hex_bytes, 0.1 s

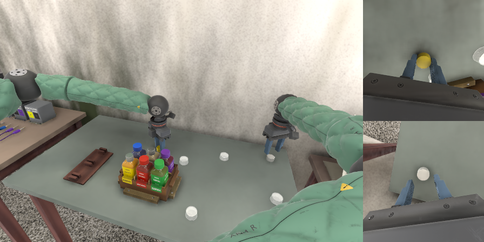R 398 504 633, 0 100 1, -95 0 -31, 47. L -89 538 680, 0 100 0, 61 0 -79, 30. Camera 556, 1 50 86, 100 -2 0

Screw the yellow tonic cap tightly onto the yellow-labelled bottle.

8008008008008008009397B382A7578047FB75BC6C
